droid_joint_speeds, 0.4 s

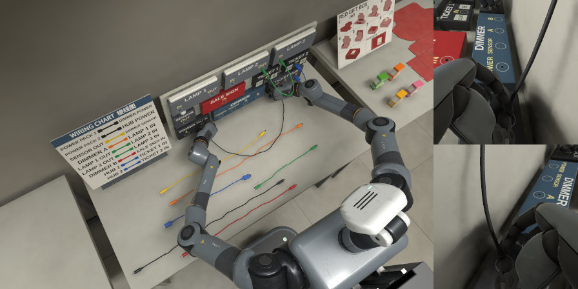R joints 47 56 -71 52 -22 25 20, 744 -348 44, 78 -20 -59, 12 98 -17, 0, tips 17 33 109, 25 54 108, 6 45 63, -14 43 56. L joints 44 35 -62 74 36 -8 -29, 737 59 45, 76 -2 -65, -15 97 -21, 0, tips 15 -34 108, 25 -55 110, 6 -45 63, -14 -43 57. Torso joints 641. Base. Camera 128 351 1279, 37 -22 -90, -51 -86 0

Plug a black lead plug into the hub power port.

[-0.12, -0.27, 0.30, -0.50, 0.45, 0.62, -0.18, 1.00, 0.000, 0.000, 0.000, 0.000, 0.001, 0.003, 0.000, 0.000, 0.000, 0.000, 0.000, 0.000, 0.03, 0.00, -0.02, -0.03, 0.03, 0.02, 0.00, 1.00, 0.000, 0.000, 0.000, 0.000, 0.000, 0.000, 0.000, 0.000, 0.000, 0.000, 0.000, 0.000, 0.000, 0.000, 0.000, 0.000]
